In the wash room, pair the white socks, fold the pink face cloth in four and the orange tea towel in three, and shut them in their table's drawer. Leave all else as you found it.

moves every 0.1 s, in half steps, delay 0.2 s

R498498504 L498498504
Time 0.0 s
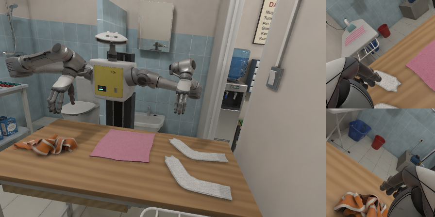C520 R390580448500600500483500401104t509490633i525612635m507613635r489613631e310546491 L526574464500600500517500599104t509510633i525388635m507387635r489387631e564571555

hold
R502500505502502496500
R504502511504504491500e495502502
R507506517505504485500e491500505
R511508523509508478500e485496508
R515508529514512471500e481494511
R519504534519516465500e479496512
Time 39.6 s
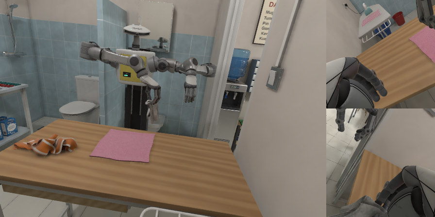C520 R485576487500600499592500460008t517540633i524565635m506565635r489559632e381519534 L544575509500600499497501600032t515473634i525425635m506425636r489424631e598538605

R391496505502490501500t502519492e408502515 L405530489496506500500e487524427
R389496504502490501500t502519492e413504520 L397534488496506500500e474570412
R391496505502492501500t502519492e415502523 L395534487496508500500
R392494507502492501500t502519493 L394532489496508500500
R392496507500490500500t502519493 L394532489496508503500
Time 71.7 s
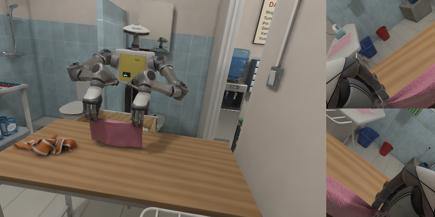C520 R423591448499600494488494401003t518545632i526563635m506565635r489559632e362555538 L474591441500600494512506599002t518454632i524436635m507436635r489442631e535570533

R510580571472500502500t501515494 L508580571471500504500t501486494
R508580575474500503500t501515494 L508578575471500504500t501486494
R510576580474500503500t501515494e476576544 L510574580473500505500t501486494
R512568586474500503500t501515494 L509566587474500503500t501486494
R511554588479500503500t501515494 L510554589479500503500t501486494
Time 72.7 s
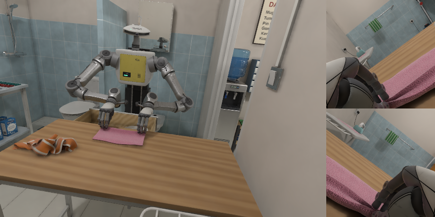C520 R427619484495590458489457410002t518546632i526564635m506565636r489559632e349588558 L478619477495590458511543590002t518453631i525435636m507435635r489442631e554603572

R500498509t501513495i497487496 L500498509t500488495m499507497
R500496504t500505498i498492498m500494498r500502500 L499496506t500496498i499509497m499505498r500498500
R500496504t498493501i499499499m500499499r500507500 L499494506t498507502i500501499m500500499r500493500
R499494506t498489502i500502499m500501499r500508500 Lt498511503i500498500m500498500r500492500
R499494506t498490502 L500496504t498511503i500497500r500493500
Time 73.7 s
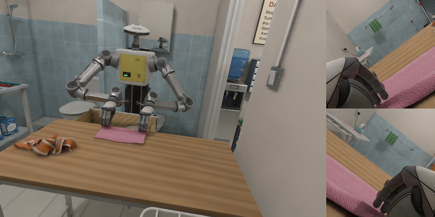C520 R427618487495591458489458410021t515532635i525569635m506569635r489569631e348588559 L479618480495591458511542590020t516468634i525432635m506431635r489431631e555604573

R502486510t500499500i500502500m500501500r500501500 L501486512503500499500t500502500i500498500m500498500r500498500
R504468520504500500500t499496500i500504500m500504500r500504500 L501468521505500498500t499505500i500495500m500495500r500495500
R506456525509496500500t500498500i500502500m500502500r500502500e498480486 L498456517508506497500t500502500i500498500m500498500r500498500
R509456518513488502500t499495500i500505500m500505500r500505500e488468483 L494456504511514496500t499505500i500495500m500496500r500495500
R510464507513478502500t500498500i500502500m500502500r500502500e480464486 L489464490512524495500t500502500i500498500m500498500r500498500
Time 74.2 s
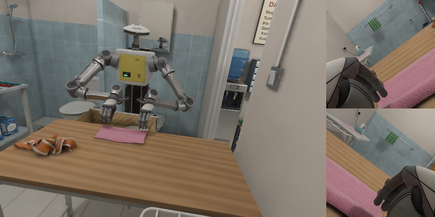C520 R428613491496592461490460409030t515527634i525574635m506574635r489575632e348587558 L479613484495592461513539591031t515473634i525426635m506425635r489425631e557601571

R508476502513470502500t499496500i500504500m500504500r500504500e469462491 L489474481512530495500t499504500i500496500m500496500r500496500
R504482500512466503500t500498500i500501500m500502500r500501500 L487480476512534495500i500498500m500498500r500498500
R505484498512464503500t499496500i500503500m500504500r500503500 L485482471510536494500t499504500i500497500m500497500r500497500
R506484496512464503500t500498500m500502500 L483484467510536494500
R507484495513464502500t499497500i500504500m500503500r500504500 L482484464512536495500t500503500i500497500m500497500r500497500
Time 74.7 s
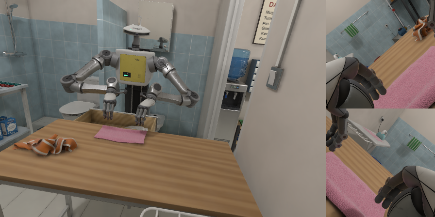C520 R431607491501596471516471406039t514523634i525578635m506579635r489579632e341577555 L476607479492596473539528588040t514477634i525421635m506421635r489421631e563586561

R508484493513464502500i500502500r500502500 L483484463512536495500
R509486491512464503500t499497500i500503500m500503500r500503500 L484484463510536494500t500503500i500497500m500497500r500497500
R509486491512464503500e487442485 L484484465510536494500
R511488492513464502500t500497500i500503500m500503500r500503500 L483484467512536495500t500503500i500497500m500497500r500497500
R513488491513464502500m500501500 L481486471511536496500
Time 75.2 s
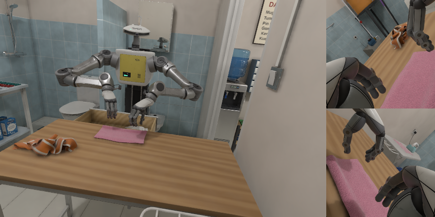C520 R434604489505598483548483414047t513519634i525582635m507583635r489583632e336564552 L471604469491599486568516572048t513481634i525418635m506417635r489417631e562569549

R515490492512464503500t500497500i500503500m500502500r500503500 L478490476509534495500t500503500i500497500m500497500r500497500
R518492491509464504500i500502500 L477492480507534495500
R520496492505464503500t500497500i500502500m500503500r500502500 L472494484503536495500t500502500i500498500m500498500r500498500
R522496491503464504500 L468498489503536495500t500502500i500498500m500498500r500498500
R525500490503464504500t500498500i500502500m500502500r500502500 L468502493500536496500r500498500
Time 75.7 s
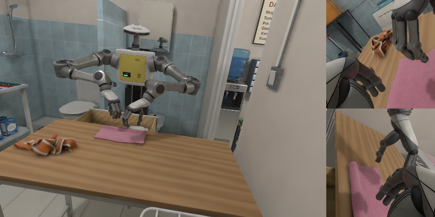C520 R439602487505600495575492434053t513516634i525586635m507586635r489586632e338550547 L466602463493600496588508547054t513484634i525414635m506414635r489413631e553558538

R529502492501462503500t500498500i500502500m500502500r500502500 L467504495500536496500t500503500i500498500m500498500r500498500
R530504493501462503500t500498500i500502500m500502500r500502500 L468506498500534496500i500498500r500498500
R529506492502464505500t500498500i500502500m500502500r500502500 L465504499501534494500t500502500i500497500m500498500r500498500
R531506491502464505500t500498500i500502500m500502500r500502500 L466506501501536494500i500498500
R531504491500462504500t500498500i500503500m500502500r500503500 L467504499500536496500t500502500i500498500m500498500r500498500
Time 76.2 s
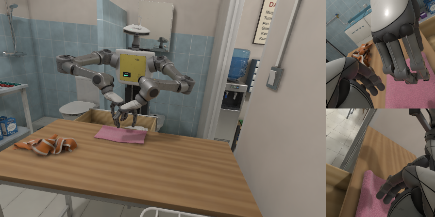C520 R446604484503600498593497463059t512513634i525588635m507589635r489589632e348542541 L457604461497600499599503515060t512487634i525411635m506411635r489411631e540556530

R529504492501464503500t500498500 L467504499502534496500m500498500
R524504496501472503500 L473504500502526496500
R512500499501484503500 L484500501499514497500
L496498505
hold
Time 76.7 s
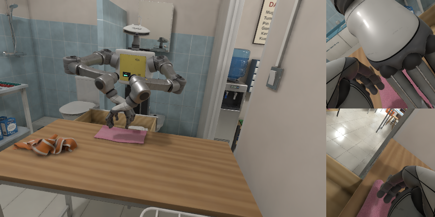C520 R453605482500600500599500489064t512511634i525591635m507591635r489592632e360543537 L450605460500600500599500489064t512489634i525409635m507409635r489409631e526555525

R498498504
hold
R499504502 L499502502
R498530499500502500500 L498530499e482510496
R499562497500504500500e515536501 L498562499500502500500e473522496
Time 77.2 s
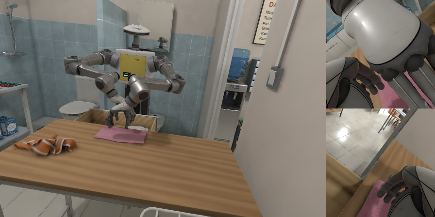C520 R453606482500600500599500490064t512511634i525591635m507591635r489592632e360543537 L450605460500600500599500489064t512489634i525409635m507409635r489409631e527555525

R499568497e517542502 L498568499
R500558500e513536504 L498556499500502500500
R499540502e513526502 L499540502
R498528504 L500526504
R500514504 L500514504
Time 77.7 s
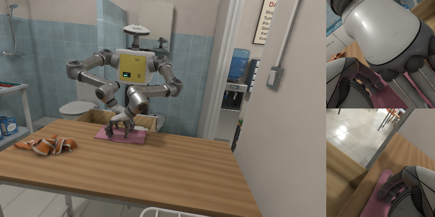C520 R453621481500600500599500488064t512511634i525591635m507591635r489592632e363551537 L450621459500600500599500488064t512489634i525409635m507409635r489409631e522561526

R498510504500500500500i500498500m500499500r500499500 Lt500498500i500502500m500501500r500501500
Rt500503499r500496500 Lt500496500r500504500
Rt501512499i500493500m500497500r500494500 Lt501487499i500507500m500503500r500506500
Rt501521498i499488500m500494500r500494500 Lt501478498i500512500m500506500
Rt502525497i499485499m500492499r500495500 Lt502475496i500514499m500507499r500504500
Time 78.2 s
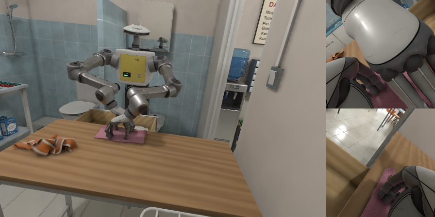C520 R453621481500600499599499488062t512512634i525590635m507590635r489589632e363552538 L450621460499600500599501488061t512488634i524410635m506410635r489412631e522562526

Rt501521496i499486498m500491499r500494500 Lt501479496i499514498m500509499r500505500
Rt500513497i500489498m500492499r500493500 Lt500489498i499511499m500508500r500507500
Rt499503500i500493500m500494501r500492500 Lt499500501i500507500r500508500
Rt498498502i500497501m500496501r500493500 Lt498504502m500503501r500507500
Rt498496502r500494500 Lt498506502m500502501r500506500
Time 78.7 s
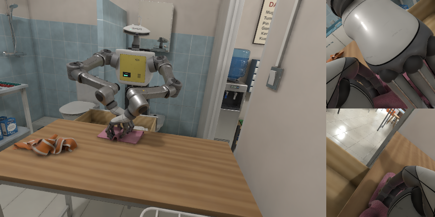C520 R453622481501600499599499488024t516536631i524575634m507578633r489578632e363552538 L450621460499600500599501487024t517463631i524425634m507422634r489421631e522562526

Rt499498501i501498500m500497500r500495500 Lt498504501m500502501r500505500
Rt499497501m500498501r500496500 Lt499504501
Rt499498501i501498500m500498501 Lt499502501r500502500
Rt500505499i500494499m500496500r500498500 Lt499495499i499506499m500503499
Rt500511497i499491498m500495499r500498500 Lt500487496i499510498m500506499r500501500
Rt500509498i499493499r500497500 Lt501486496i499511498m500506499r500501500
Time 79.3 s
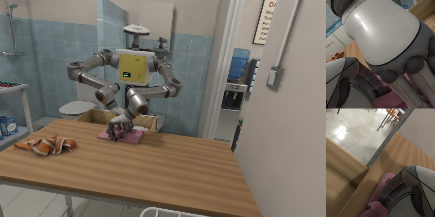C520 R453621481501600499599499488023t516534633i525573634m507574635r489571632e363552538 L449621460499600500599501488025t516466632i525426634m507424634r489428631e522562526

Rt500507498i500494499m500497500 Lt500489497i499509499m500505500r500502500
Rt500511496i500492498m500495499r500498500 Lt500491498i499508499m500504500r500503500
Rt500512496i499491498m500495499r500498500 Lt500491497i499509498m500504500r500503500
Rt500512496i499491498m499495499 Lt500490497i499510498m500505500r500503500
Rt500512496r500498500 Lt500489496m500505499r500503500
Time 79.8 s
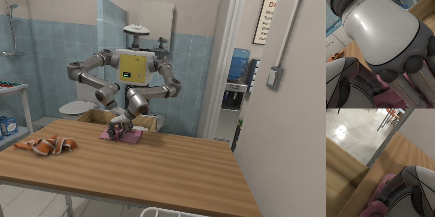C520 R453621481501600499599499488012t517540631i525567634m507569634r489568632e363552538 L450621460499600500599501488011t517458631i524432634m507430634r489431631e522562526

Rt500512496i499491498m500496500r500498500 Lt500488496i499510497r500503500
Rt500513496m500496500r500497500 Lt500488496i499511497m500505499r500503500
Rt500513496i499490497m500495499 L504508502t500488496
R498504504t501514496m500495499r500497499 L504506502t500487496
Rt501514495i499490497m500495499 L504504502t501487495i499511497m499506499r500502500
R500502504t501515495i499490497m500495499r500497499 L504502502t501486495
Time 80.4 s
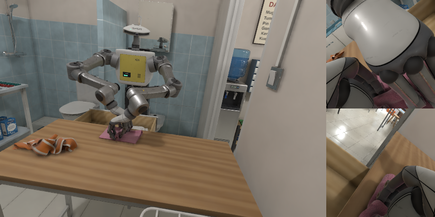C520 R453621481501600499599499488009t517541632i524566634m506566634r489565632e363552538 L450621460499600500599501488009t517458632i524434635m507432634r489436631e522562526

R500500504t501515495i499489497 L502502501t501486494i499512496
R500500504t501515494m500494498r500497500 L502500501t501486495m500506498r500502500
Rt501516494 Lt501485494
R500498504t501516494i499489496r500497500 L502498501t501485495
R500482504t501516494 L502482501t501485494
R500460504t501516494m499494498 L501460503t501485494i498512496m500506498
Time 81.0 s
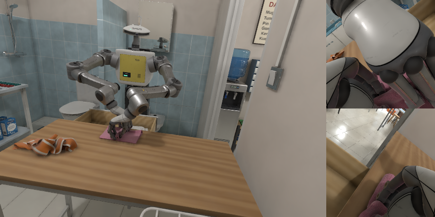C520 R453621481500600500599500488008t517541632i524565635m507565634r489563632e363552538 L450621460499600500599501488008t517458632i525434635m506434635r489438632e522562526

R500428504t501516494 L501428503t501485494
R499408506t501516494 L501406503t501485494
R497432505t501517494i499489497e497462496 L498428504t501485494
R497474505t501517493r500498499 L498470504t501485494
Rt501517493i499489496 Lt501485494
